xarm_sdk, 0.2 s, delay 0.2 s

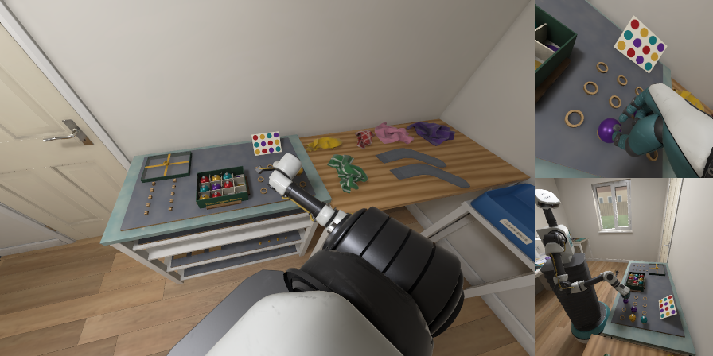R 420 -453 80, 0 0 -100, 82 -58 0, 7, tips 15 31 124, 16 63 126, 7 43 74, -10 40 66, -21 39 60. Base. Head -42 49. Camera 49 -57 717, 49 -44 -75, -67 -74 0
arm.set_servo_cartesian([420.3, -453.5, 79.8, -179.8, -0.2, 54.8])
arm.set_gripper_position(65)
arm.move_thumb(15.0, 30.9, 124.1)
arm.move_index(15.6, 63.2, 125.7)
arm.move_middle(6.7, 43.2, 73.6)
arm.move_ring(-9.9, 40.0, 65.8)
arm.move_little(-21.0, 39.0, 59.6)
base.move(0.0, 0.0, 0.0)
head.move(-41.9, 48.8)

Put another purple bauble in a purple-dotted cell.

arm.set_servo_cartesian([421.1, -452.9, 69.4, -179.8, -0.2, 54.8])
arm.set_gripper_position(5)
arm.move_thumb(15.1, 37.4, 124.2)
arm.move_index(16.6, 52.3, 125.0)
arm.move_middle(6.6, 43.2, 73.5)
arm.move_ring(-9.9, 40.0, 65.9)
arm.move_little(-20.7, 39.1, 59.7)
base.move(0.1, 0.0, 0.0)
